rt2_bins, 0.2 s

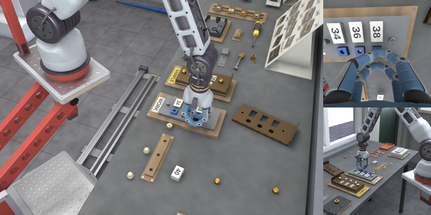R 459 -453 44, 1 0 -100, 41 -91 0, 0, tips 18 -2 145, 18 6 145, -18 4 146, -18 -4 146. Base. Camera -115 -864 830, 49 49 -72, 71 -70 1

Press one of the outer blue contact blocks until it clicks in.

0 128 128 131 128 128 128 255 128 128 128 128 128 128 128 128 128 128 128 128 128 128 128
